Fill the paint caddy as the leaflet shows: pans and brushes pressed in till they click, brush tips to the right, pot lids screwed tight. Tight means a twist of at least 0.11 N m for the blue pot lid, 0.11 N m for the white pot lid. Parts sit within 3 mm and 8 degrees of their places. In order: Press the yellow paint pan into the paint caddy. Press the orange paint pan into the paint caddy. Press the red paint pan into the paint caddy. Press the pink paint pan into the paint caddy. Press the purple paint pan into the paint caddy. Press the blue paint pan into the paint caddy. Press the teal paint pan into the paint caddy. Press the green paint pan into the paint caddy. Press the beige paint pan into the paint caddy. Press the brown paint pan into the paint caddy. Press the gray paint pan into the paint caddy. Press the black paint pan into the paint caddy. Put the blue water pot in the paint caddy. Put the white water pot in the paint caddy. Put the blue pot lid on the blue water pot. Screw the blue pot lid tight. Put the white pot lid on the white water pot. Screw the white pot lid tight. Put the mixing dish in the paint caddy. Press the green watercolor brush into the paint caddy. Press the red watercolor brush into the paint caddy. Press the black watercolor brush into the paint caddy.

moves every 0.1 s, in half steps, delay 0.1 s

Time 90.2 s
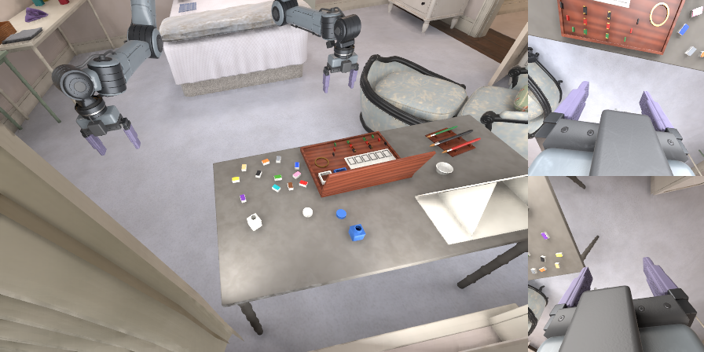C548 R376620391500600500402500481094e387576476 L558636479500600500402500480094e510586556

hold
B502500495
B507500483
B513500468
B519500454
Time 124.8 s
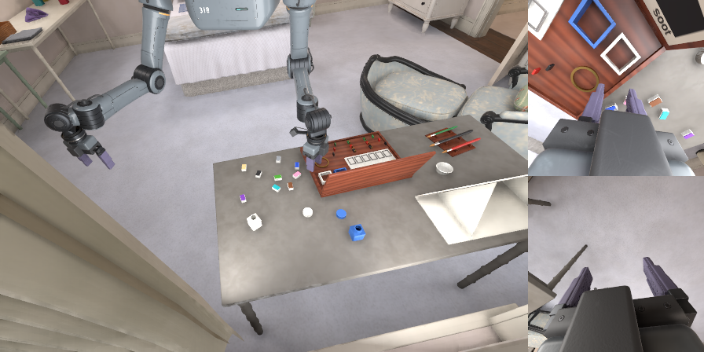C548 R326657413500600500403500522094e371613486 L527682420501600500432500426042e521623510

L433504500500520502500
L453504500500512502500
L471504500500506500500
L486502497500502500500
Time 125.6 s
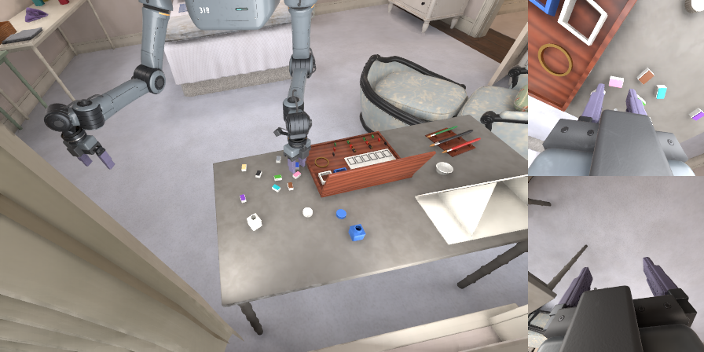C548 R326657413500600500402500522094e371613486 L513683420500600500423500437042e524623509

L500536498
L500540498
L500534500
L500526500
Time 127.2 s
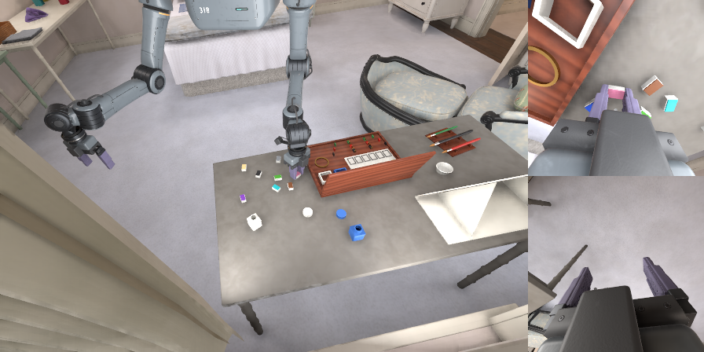C548 R326657413500600500402500522094e371613486 L513694420500600500423500437029e520624508

L504472499
L525460499500492500500
L549454500500482500500
L571460501500472500500
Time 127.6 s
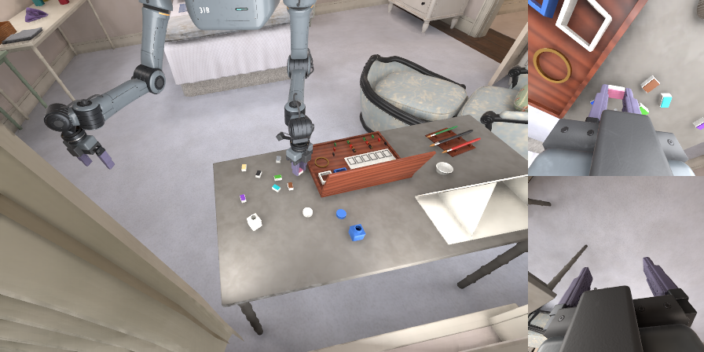C548 R326657413500600500403500522094e371613486 L517687420500600500425500433029e521623509

L584470500500466500500
L586476500500466500500
L582480499500466498500
L580484499500464498500
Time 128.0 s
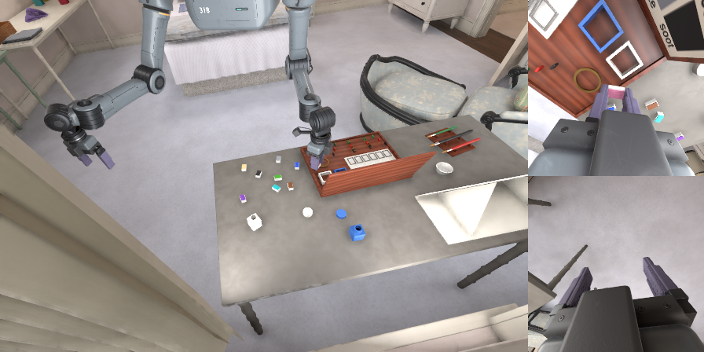C548 R326657413500600500402500522094e371613486 L535681420500600500444500417029e519623509

L578486498500464498500
L576490500500464500500
L576492500500464498500
L576494500500464498500
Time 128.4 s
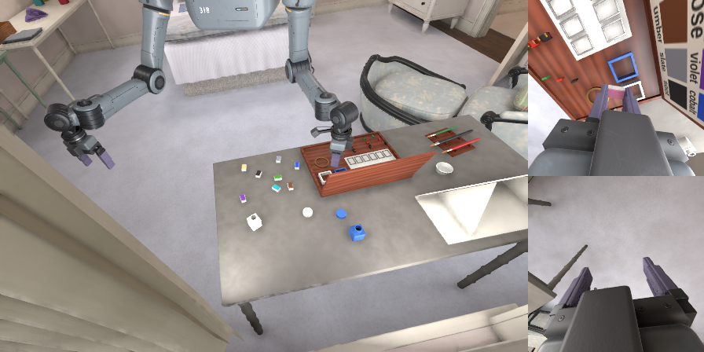C548 R326657413500600500402500522094e371613486 L552678420500600500469500405029e520624504

L578496500500466500500
L580500499500466500500
L584504500500464498500
L590508501500464498500
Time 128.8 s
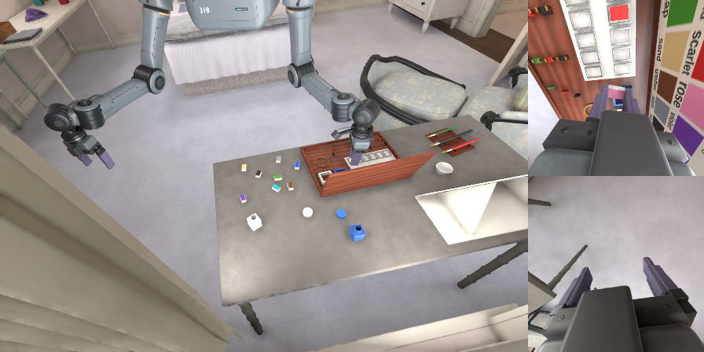C548 R326657413500600500403500522094e371613486 L569677420500600500496500400029e523625497

L588514500500468500500
L572526499500474500500
L551534499500482500500
L526532502500490500500
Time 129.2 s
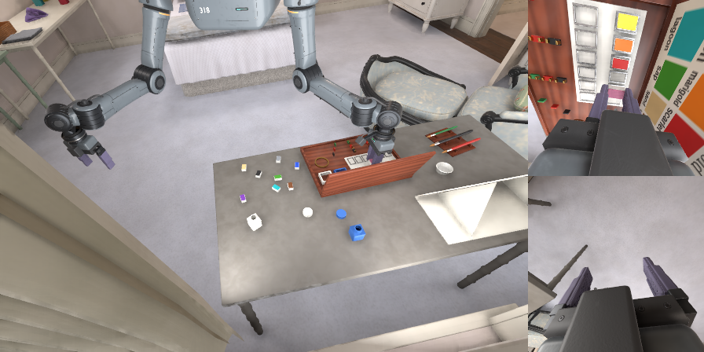C548 R326657413500600500402500522094e371613486 L587682420500600500519500402029e527625486

L508524502
L500514500
hold
hold
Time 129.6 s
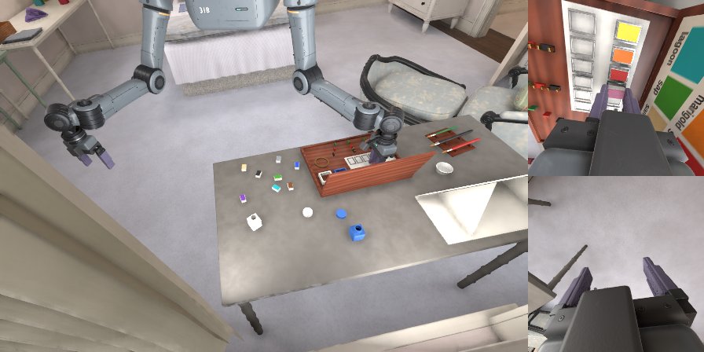C548 R326657413500600500402500522094e371613486 L589686420500600500521500402029e527624483

hold
L498506502
L500510500
L500512500
L500512500
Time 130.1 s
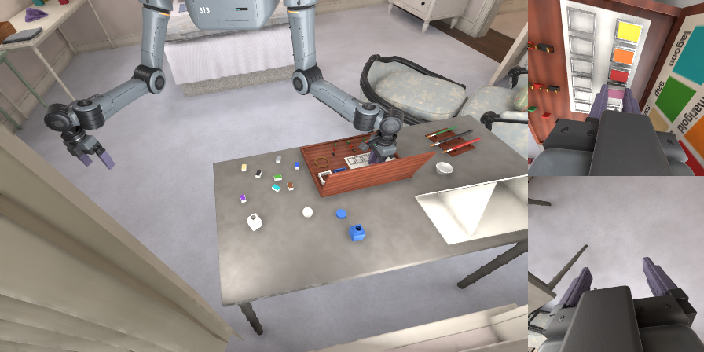C548 R326657413500600500402500522094e371613486 L589687420499600500521500402029e527624482

L500514500
L500512500
L500510500
hold
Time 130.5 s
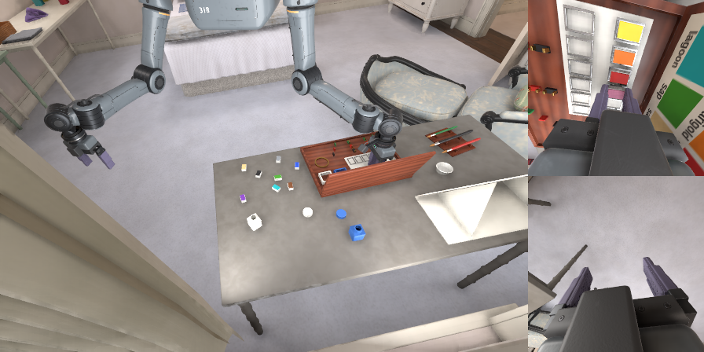C548 R326657413500600500403500522094e371613486 L589689420499600500521500402029e526624481

hold
L500506500
L500504500498500498514
L500502500498500500509
L500502498500500500500
hold
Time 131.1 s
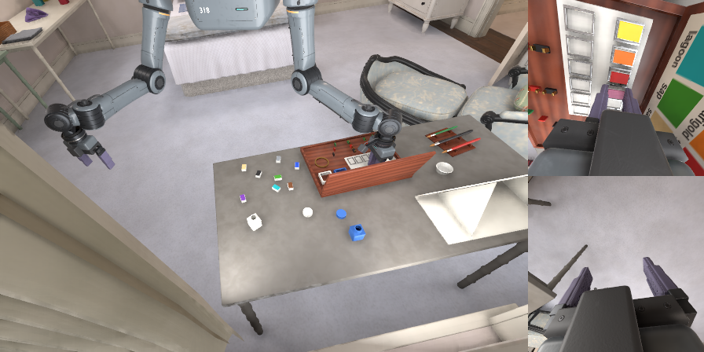C548 R326657413500600500403500522094e371613486 L589689420500600500521500402032e526624482

L500498500
L500486502
L496474499
L473468494
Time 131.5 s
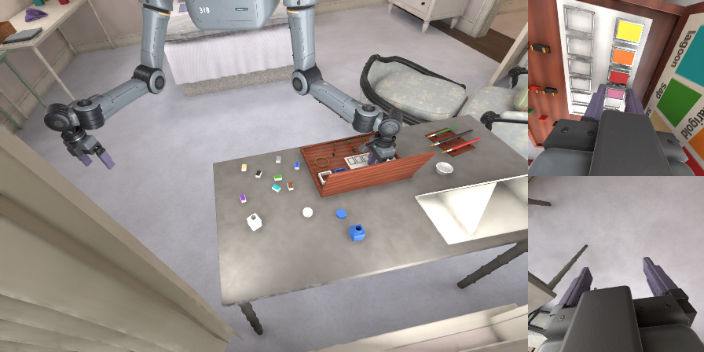C548 R326657413500600500402500522094e371613486 L589688420500600500521500402038e526624482

L445470490500500500504
L419482487
L404490481500498500500
L398494480
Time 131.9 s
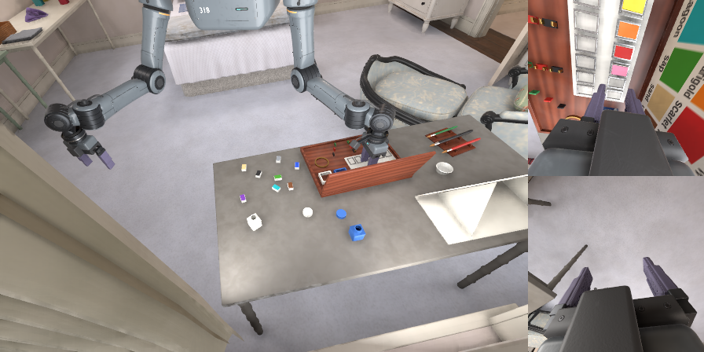C548 R326657413500600500403500522094e371613486 L578682418500600500521500402038e525625488

L398498480
L398500480500498502500
L398500480
L398502480500498500500
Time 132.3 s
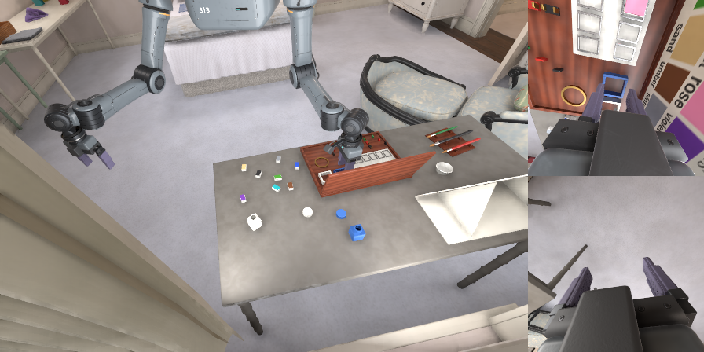C548 R326657413500600500402500522094e371613486 L555681413501600500523500403042e524625495

L398502480500498500500
L400502481500498502500
L400502479500498502500
L398502478500498500500
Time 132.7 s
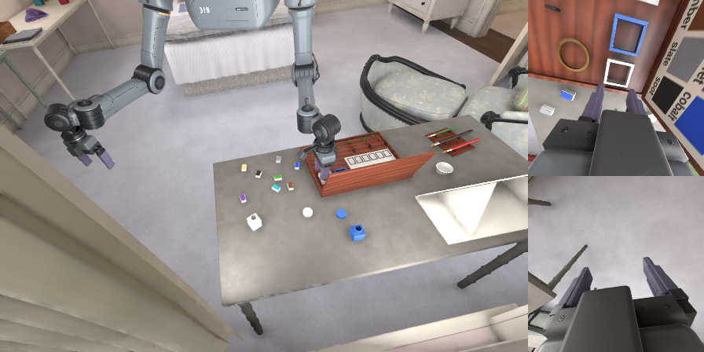C548 R326657413500600500402500522094e371613486 L533682409501600500525500403042e525625495

L398502478500496500500
L398502478
L398500478500498502500
L398500478
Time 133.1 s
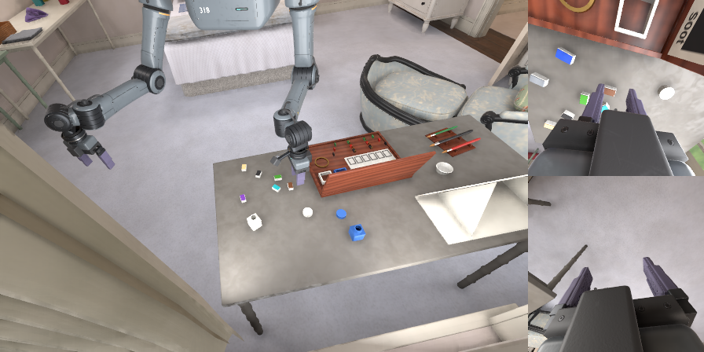C548 R326657413500600500402500522094e371613486 L510682404501600500527500404042e525625488

L398502478500498502500
L396502478
L396502478
L401502477500498500500
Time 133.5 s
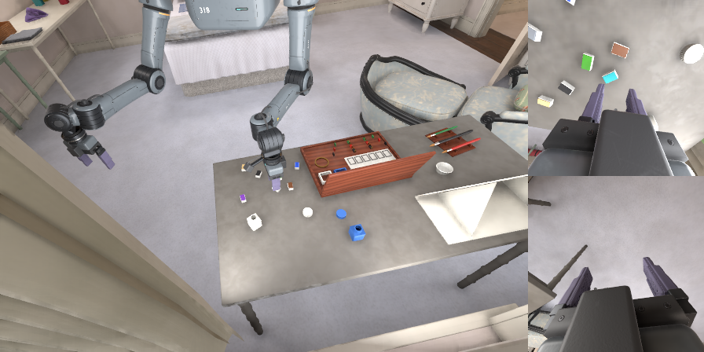C548 R326657413500600500402500522094e371613486 L487683399500600500528500404042e517624479

L404502480
L416500482
L432500485
L453502490
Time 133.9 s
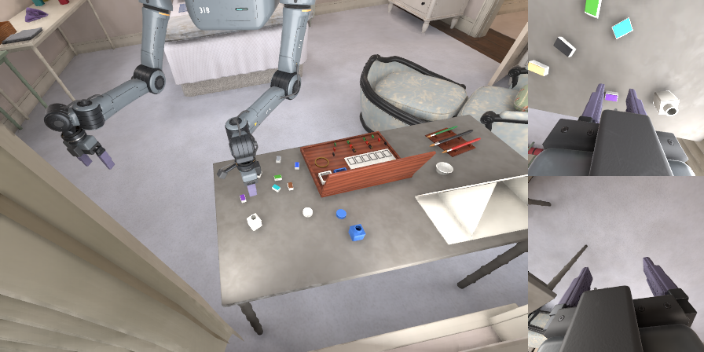C548 R326657413500600500402500522094e371613486 L466683395501600500529500404042e504621470

L471502494
L486500497
hold
hold
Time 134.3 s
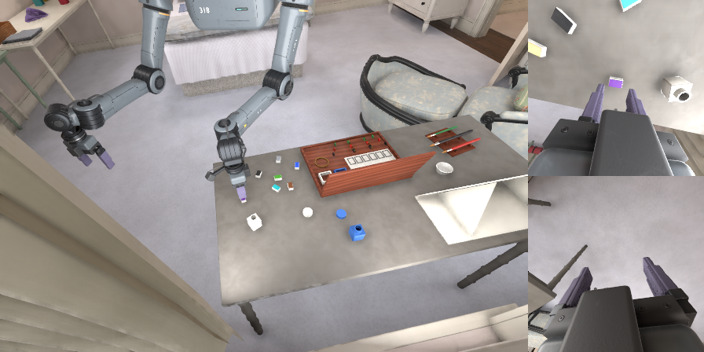C548 R326657413500600500402500522094e371613486 L459683393500600500529500404042e498619467

hold
hold
L500500500e507504504
Le515506507
L500500500500498500500
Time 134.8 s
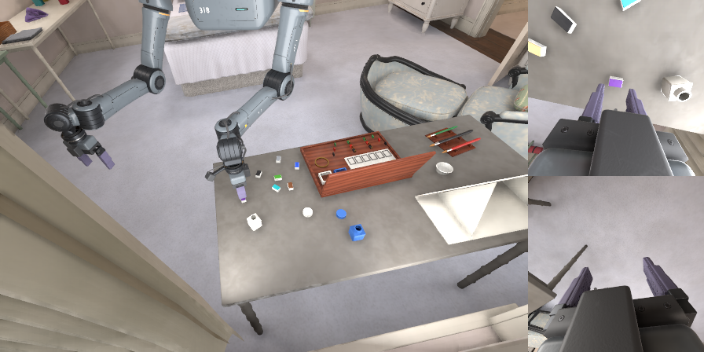C548 R326657413500600500403500522094e371613486 L459684393500600500529500404042e499619468

L500500500e513506507
L498504500e514506509
L502520500e504504509
L502534502
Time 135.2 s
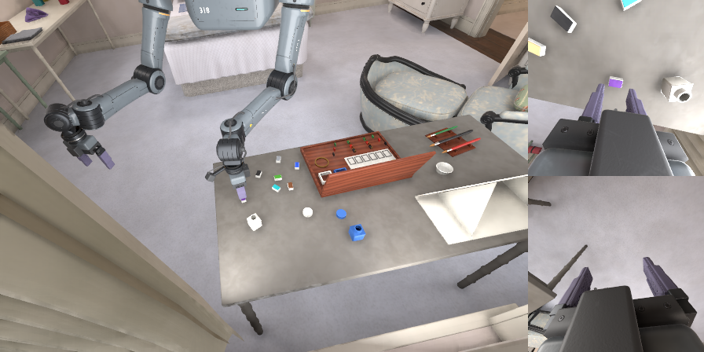C548 R326657413500600500403500522094e371613486 L459684393501600500530499404042e502620469

L498538502
L498534500
L500524500
L502516500500500500482
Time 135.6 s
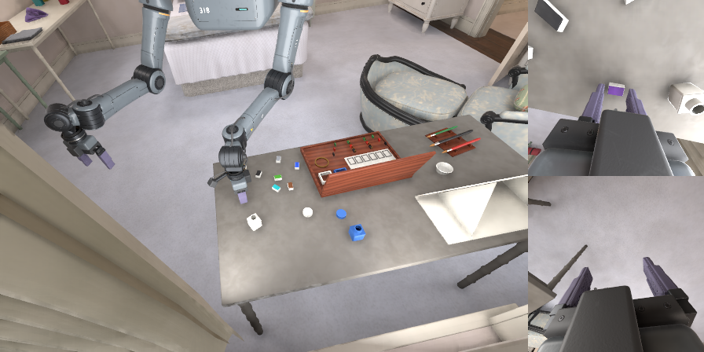C548 R326657413500600500403500522094e371613486 L459692393500600500530500404042e500620470

L500510500
hold
hold
hold
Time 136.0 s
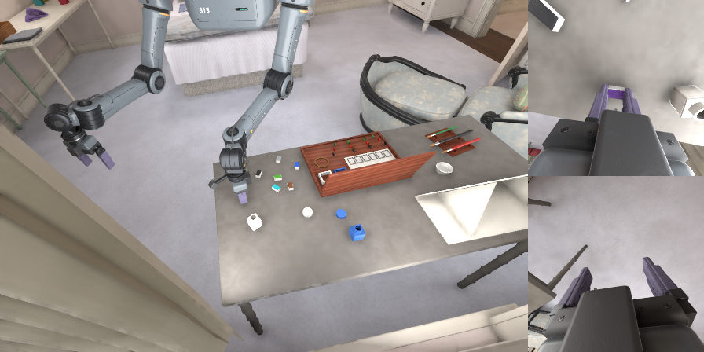C548 R326657413500600500402500522094e371613486 L459694393500600500530500404029e499620470

hold
L500500500500500500492
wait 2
L502486500500500500490
L508470502
L535466508
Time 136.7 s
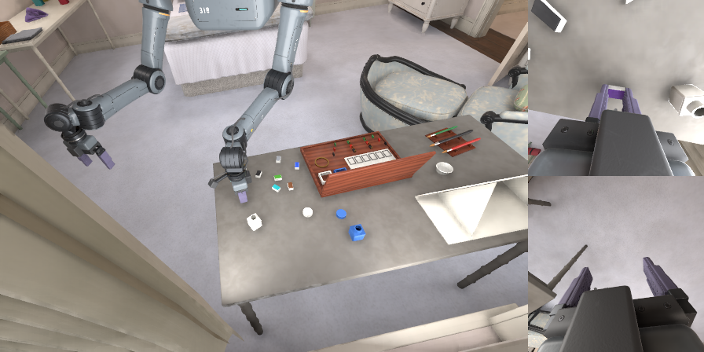C548 R326657413500600500402500522094e371613486 L459692393500600500530500404029e499620470

L567468514
L590474519
L602480520500502500500
L606486521
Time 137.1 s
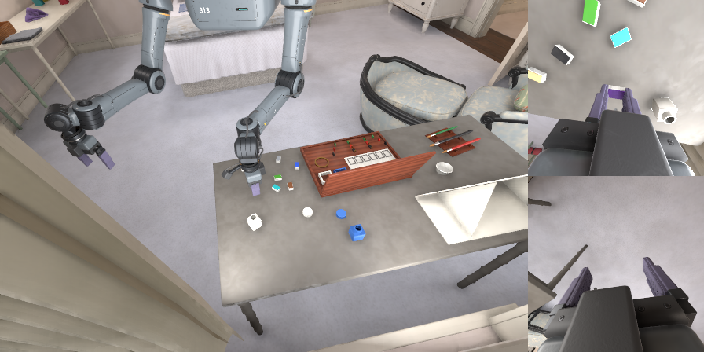C548 R326657413500600500402500522094e371613486 L475685396500600500529500404029e510623475

L606488523502502500500
L606490521
L606492521500502498500
L606492521
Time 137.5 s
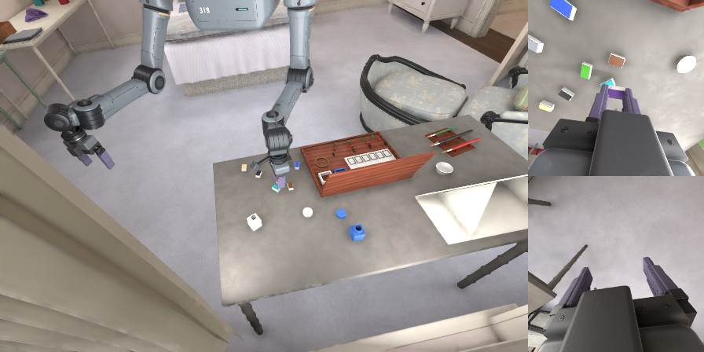C548 R326657413500600500403500522094e371613486 L498682401499600500528500404029e520625486

L606494519500502500500
L606494519500504500500
L606494521
L608496521500502498500
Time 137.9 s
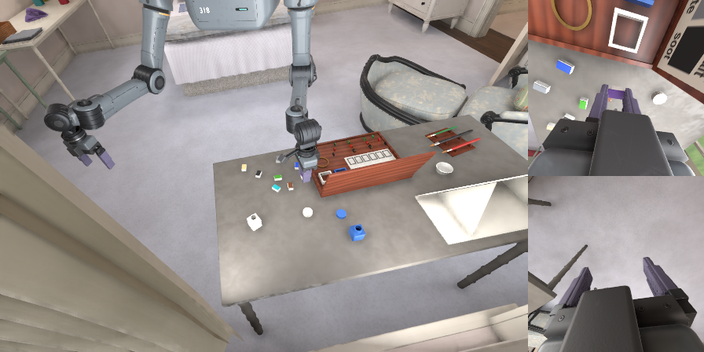C548 R326657413500600500402500522094e371613486 L519681405499600500526500403029e523625494

L606496521500502498500
L606496521500504498500
L606496521
L606496521500502500500
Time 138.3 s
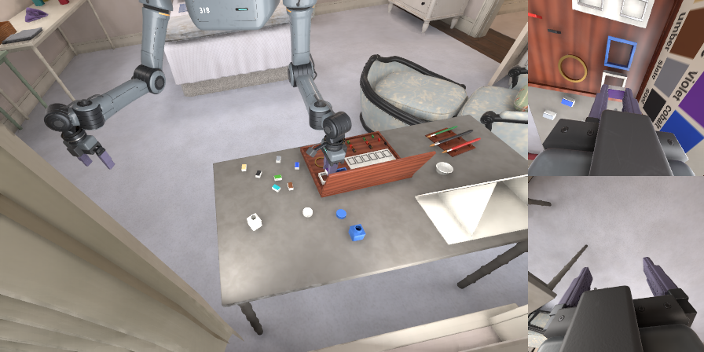C548 R326657413500600500402500522094e371613486 L546680411500600500523500403029e522625497

L606498523
L606502523500502498500
L602508522500502498500
L586516516
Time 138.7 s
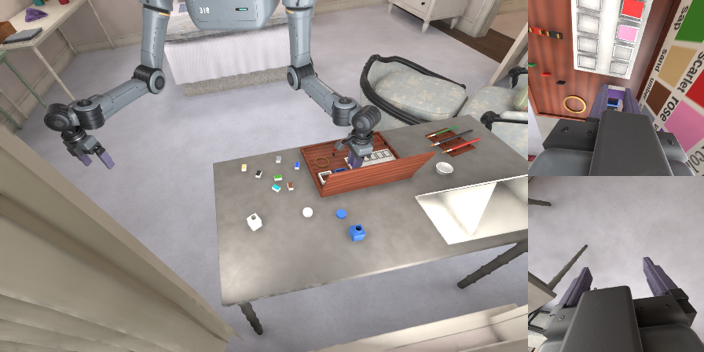C548 R326657413500600500402500522094e371613486 L569680416500600500522500402029e522625493

L567522514
L537526508
L514524503
L502516500
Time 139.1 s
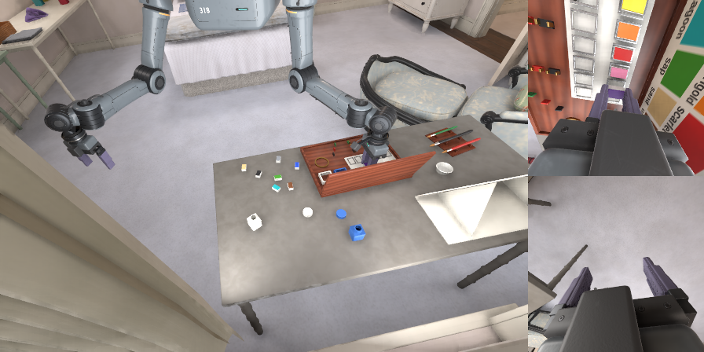C548 R326657413500600500402500522094e371613486 L581685418500600500522500402029e524625487

hold
hold
hold
L500504500
L500508500
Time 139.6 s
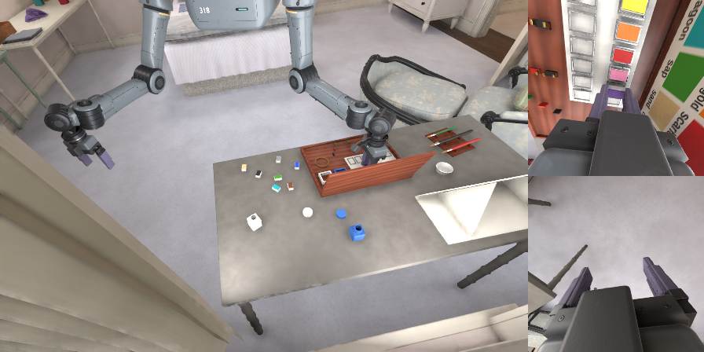C548 R326657413500600500402500522094e371613486 L581686418500600500522500402029e523625487

L500510500
L500512500
L500514500
L500512500
